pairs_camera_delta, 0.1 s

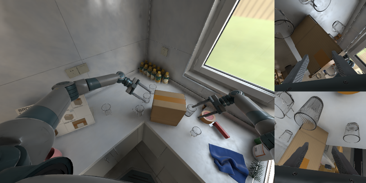R 458 157 760, -76 47 45, 21 83 -52, 76. L 78 35 786, 81 54 23, 52 -84 16, 75. Base. Head 12 46. Camera 818, 0 -69 -72

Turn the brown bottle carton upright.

R: position x=-47 y=-4 z=+19 rotation rx=-9.5 ry=+6.8 rz=+21.2 | L: position x=+2 y=+54 z=+39 rotation rx=-23.3 ry=-14.4 rz=-9.6 | base forward=+0 left=+0 turn_left=+0.0
